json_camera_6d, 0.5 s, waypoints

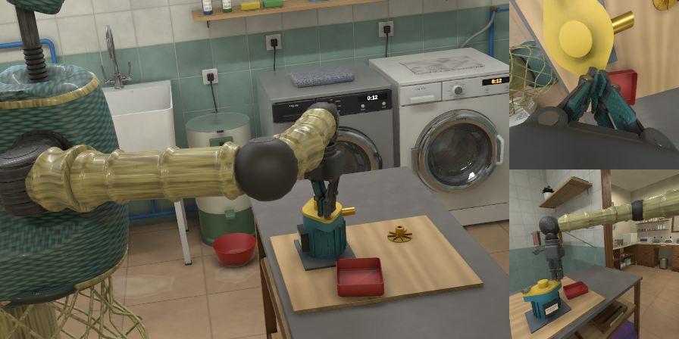R 181 96 1823, 9 93 36, 86 11 -49, 3. Camera 934, -9 -93 -36
{"arm": {"position": [0.181, 0.096, 1.823], "rotation": [0.495, -0.353, 0.794, 0.864, 0.108, -0.491], "gripper": 0.003}}

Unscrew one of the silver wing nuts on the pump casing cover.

{"arm": {"position": [0.181, 0.094, 1.823], "rotation": [-0.479, -0.281, 0.832, 0.873, -0.251, 0.418], "gripper": 0.000}}
